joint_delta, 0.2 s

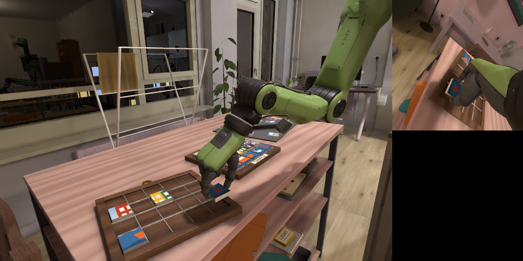R joints 10 10 97 -74 -3, 527 -254 65, -8 -20 -98, 100 -1 -8, 25, tips 15 19 124, 15 74 125, 7 44 63, -10 43 56. Torso joints 853. Base. Camera 797 93 335, -51 -81 -29, -83 55 -5

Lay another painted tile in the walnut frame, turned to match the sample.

R497504492509508485t501510499i501490499m500500500r500499501 B500500500
